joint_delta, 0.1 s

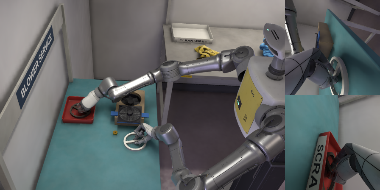R joints 59 28 -59 46 53 -23 -36, 922 -231 19, 58 -30 -76, 50 86 4, 1, tips 16 37 134, 17 60 135, 7 49 68, -12 47 60. L joints 54 35 -88 109 -2 -50 26, 604 -29 15, 66 11 -75, -21 98 -4, 1, tips 16 -38 134, 17 -60 136, 7 -49 68, -11 -46 60. Torso joints 776. Base. Camera 637 936 1162, -4 -76 -65, -100 0 6

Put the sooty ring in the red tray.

R504503492497534505470499t500504499i501497500m500500500r500500500 L500500500500500500500499t501486495i502513495m500500500r500500500 B500500500
